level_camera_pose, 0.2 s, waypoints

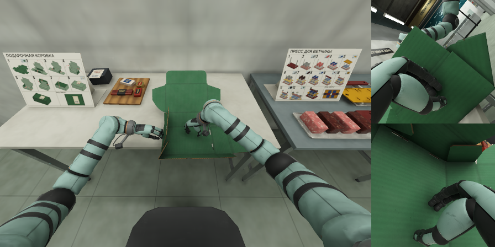R 41 527 360, 13 99 -7, -85 15 50, 45, tips 12 11 105, 18 68 106, 4 69 105. L -121 487 311, 58 81 6, -81 58 0, 10, tips 13 -27 104, 18 -51 106, 4 -48 104. Base. Head 0 43. Camera 1347, 0 78 63, 100 0 0
R510632340513599493415515550045t500500500i500500500m500500500 L470622328558581506419558500010t500500500i500500500m500500500 B500500500 E500500

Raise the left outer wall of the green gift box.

R511635340515598491415518549050i501508500m499500500 L471622328558582504418558499013t499501500m500496502
